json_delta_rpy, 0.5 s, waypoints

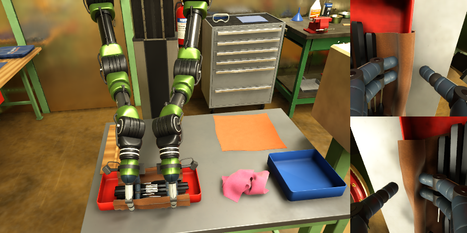R 810 -13 889, 27 0 -96, -96 -3 -27, 30, tips 0 -24 145, 12 23 146, -12 23 146. L 797 115 886, 21 3 -98, 97 11 21, 31, tips 0 24 145, 12 -24 146, -12 -24 147. Base. Camera 1353 162 1560, -84 -4 -54, -3 100 -4

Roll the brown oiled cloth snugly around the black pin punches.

{"right": {"position": {"x": -3.2, "y": -0.8, "z": -0.1}, "grip": 0.19, "thumb": {"thumb_x": 0.0, "thumb_y": 2.5, "thumb_z": -0.5}, "index": {"index_x": 0.0, "index_y": -2.0, "index_z": 0.0}, "middle": {"middle_x": 0.0, "middle_y": -2.0, "middle_z": 0.0}}, "left": {"position": {"x": -1.3, "y": -0.1, "z": -0.1}, "thumb": {"thumb_x": 0.0, "thumb_y": 0.3, "thumb_z": 0.1}, "index": {"index_x": 0.0, "index_y": 0.1, "index_z": 0.1}, "middle": {"middle_x": 0.0, "middle_y": 0.5, "middle_z": -0.1}}, "base": {"forward": 0.0, "left": -0.2, "turn_left": 0.0}}
